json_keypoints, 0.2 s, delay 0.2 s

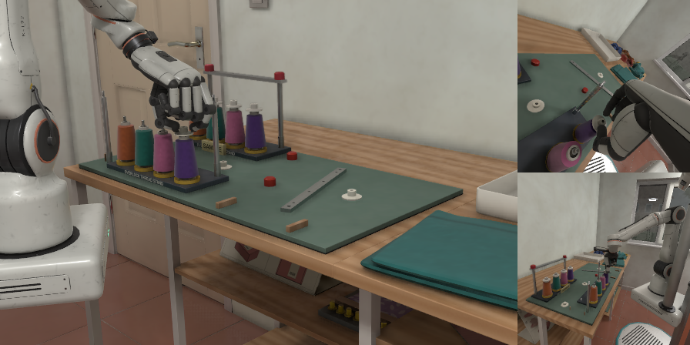R 352 295 136, 2 -6 -100, 83 -56 5, 11, tips 24 44 155, 25 91 157, 9 62 105, -14 57 94, -30 55 84. Base. Camera 281 -1173 466, 15 95 -28, 99 -17 -3
{"arm": {"points": [349.6, 302.8, 255.6, 339.5, 304.2, 135.0, 365.4, 286.6, 136.7], "thumb": [24.4, 43.7, 155.0], "index": [24.7, 90.6, 156.7], "middle": [8.6, 62.1, 104.8], "ring": [-13.7, 57.1, 93.6], "little": [-29.8, 55.3, 84.3]}, "base": [0.0, 0.0, 0.000]}

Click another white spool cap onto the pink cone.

{"arm": {"points": [375.9, 286.5, 268.1, 365.9, 288.6, 147.5, 392.0, 271.2, 149.1], "thumb": [24.3, 43.2, 155.0], "index": [25.3, 89.8, 156.7], "middle": [8.3, 62.6, 105.1], "ring": [-13.8, 57.0, 93.6], "little": [-29.4, 55.4, 84.4]}}
